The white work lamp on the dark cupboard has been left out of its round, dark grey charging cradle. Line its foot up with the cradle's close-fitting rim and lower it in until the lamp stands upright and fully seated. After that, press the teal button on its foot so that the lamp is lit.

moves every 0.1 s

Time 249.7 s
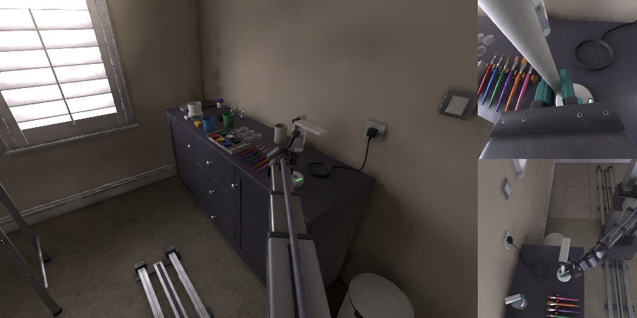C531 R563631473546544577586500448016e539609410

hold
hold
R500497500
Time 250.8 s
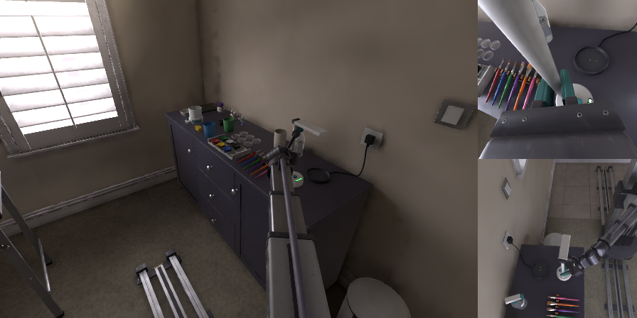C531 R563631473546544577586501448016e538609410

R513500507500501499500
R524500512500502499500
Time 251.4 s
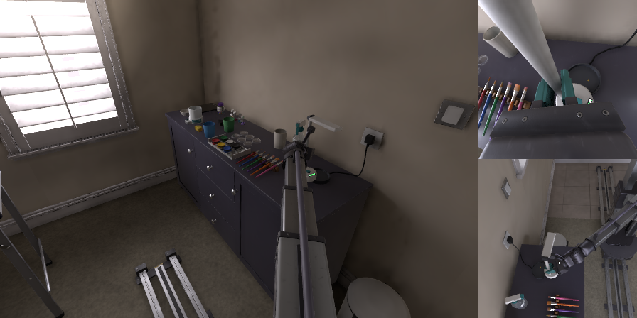C531 R583631484549544575584500445016e553609421

R539500520500502499500
R534500518500502499500
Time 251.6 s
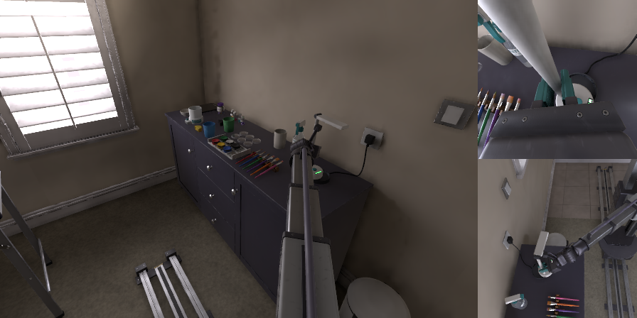C531 R591631488550544575583500444016e560609426

R528500514500502499500
R520500509
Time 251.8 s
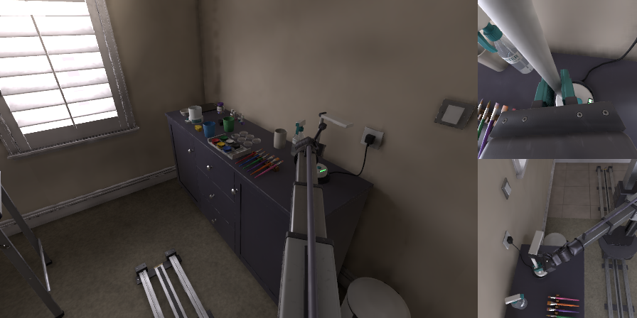C531 R597630491551543574582500443016e565609430

R513499506499501500500
hold
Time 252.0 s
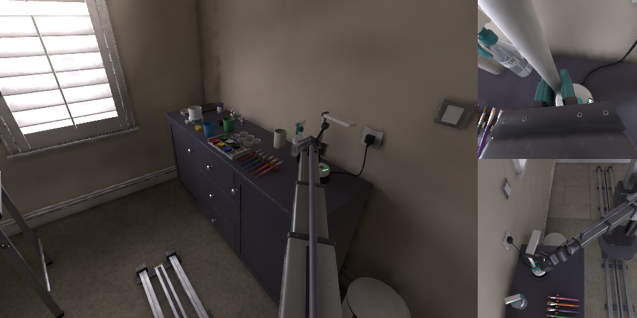C531 R599631492552544573582500443016e567609432

hold
R499500499
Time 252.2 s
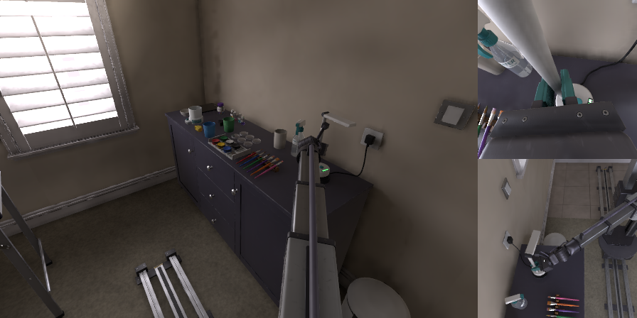C531 R599631492552544573582500442016e568609432

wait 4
R500501500
R500502500
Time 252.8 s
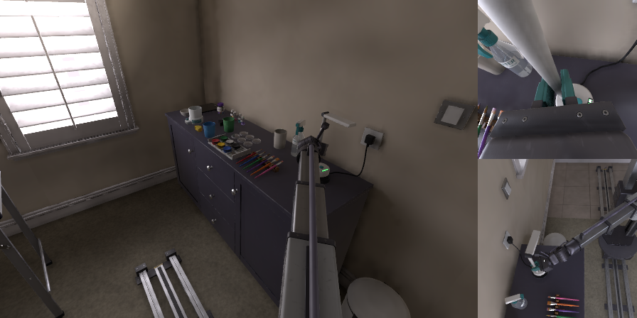C531 R599631492552544573582500443016e568609432

R500502499e500504499
R500503499e500505499
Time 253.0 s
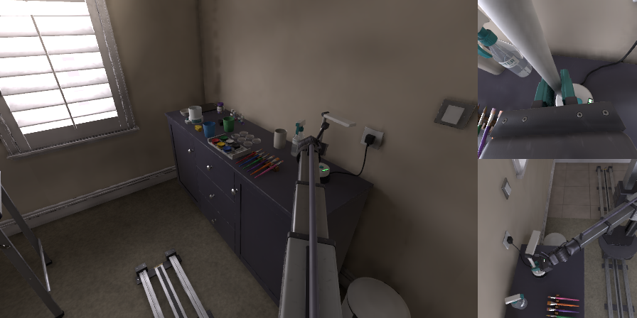C531 R599631492552544573582500443016e568609432

R500504499e500506500
R500504500e500506500
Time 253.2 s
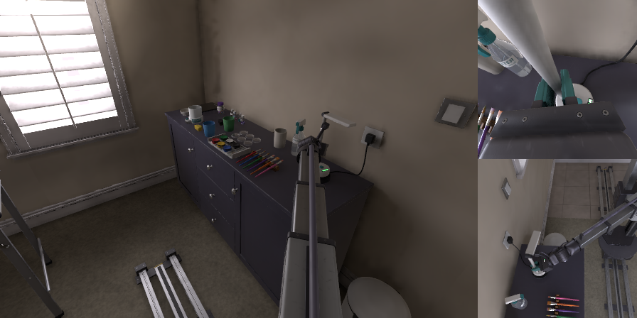C531 R599631492552544573582500443016e568609432

R500504500e500506500
R499504500e499506499
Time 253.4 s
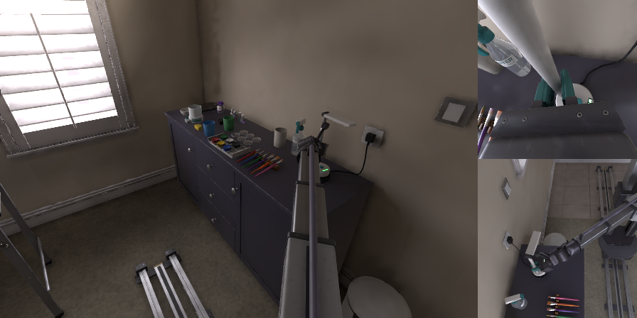C531 R599631492552544573582500443016e568609432

R499505499e499506499
R500505499e500506499
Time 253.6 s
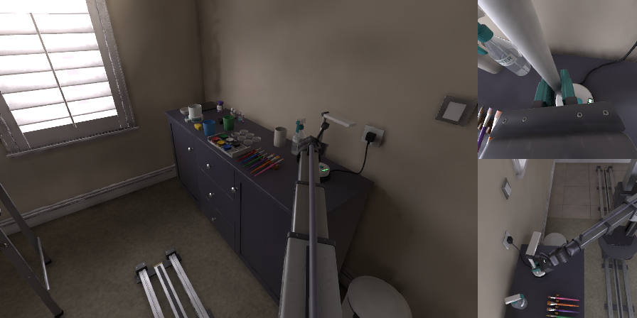C531 R599631492552544573582500443016e567609432

R500504499e500506500
R500503500e500505500
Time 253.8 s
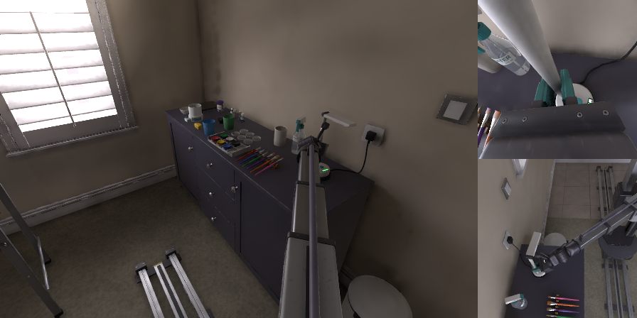C531 R599631492552544573582500443016e568609432

R500503500e500504500
R500502499e500504500
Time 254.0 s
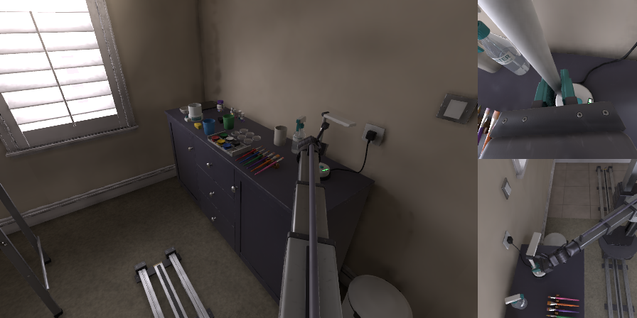C531 R599631492552544573582500443016e568609432

R500501499e500503499
Re500502500
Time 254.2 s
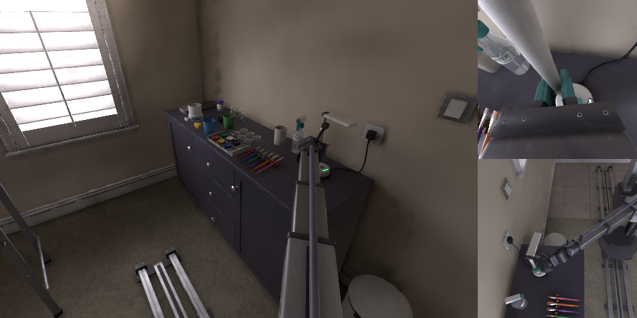C531 R599631492552544573582500443016e568609432

hold
hold
R500501500500500500518
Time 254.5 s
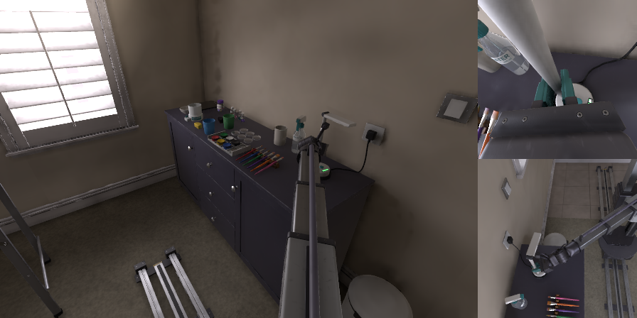C531 R599631492552544573582500442016e568609432

hold
hold
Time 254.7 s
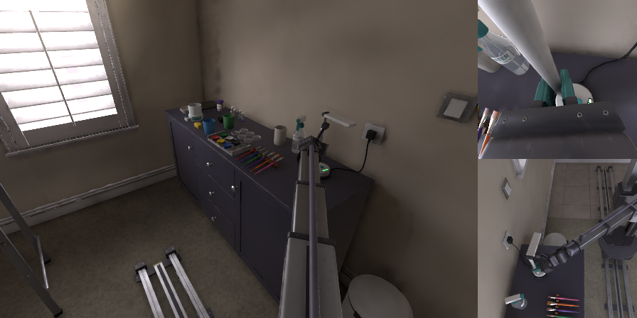C531 R599631492552544573582500443016e568609432

R499500500500500500500
hold
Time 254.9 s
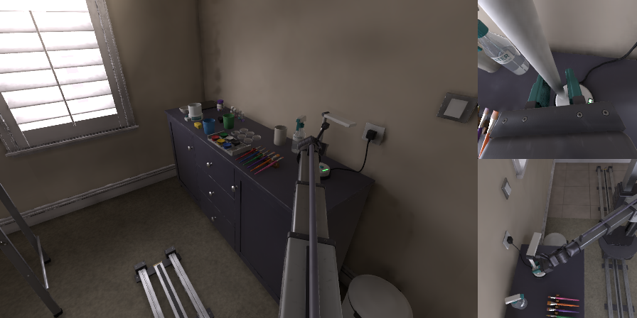C531 R599631492552544574582500442034e568609432

R500500500
R500500499
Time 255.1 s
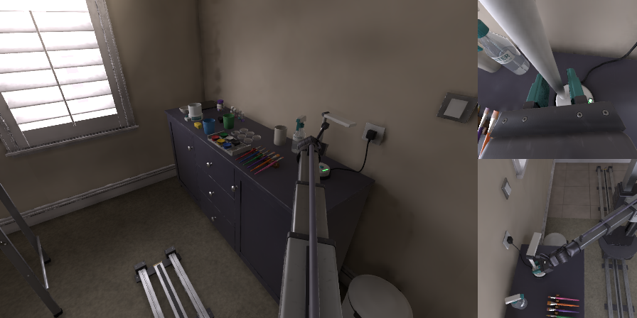C531 R599631492552544574582500442034e568609432

R497500496
R494501491
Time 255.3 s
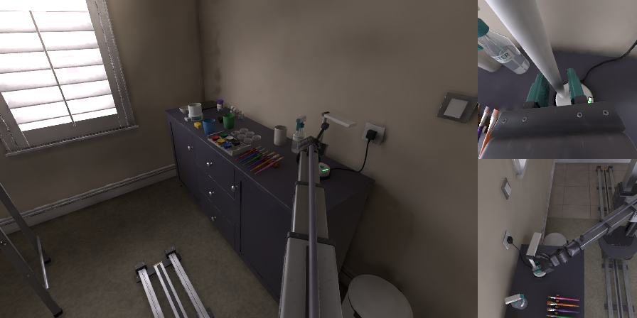C531 R598631491552544574582500442034e567609432

R492503486499500501500
R492505483498500502466
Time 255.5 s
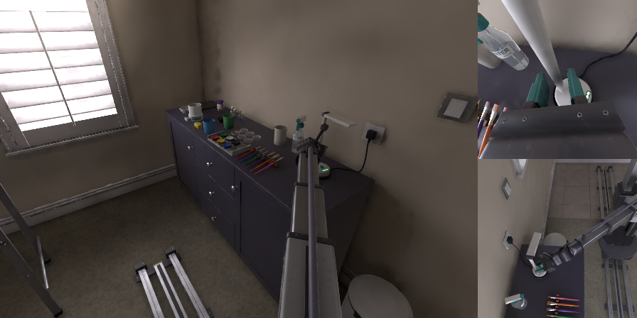C531 R596631488551545573582500443034e566609429

R493508481496500503500
R495510482494500503500
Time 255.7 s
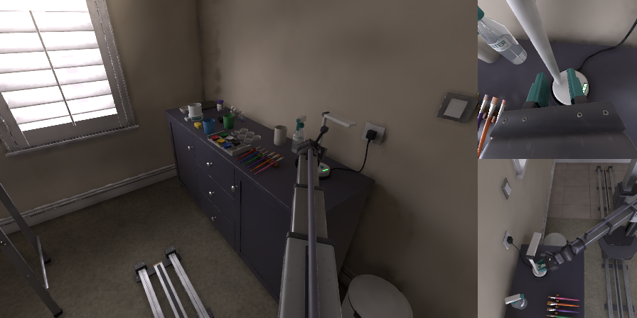C531 R595633484550549572582500443034e565609425

R498512484493500504500
R501513488493500505500
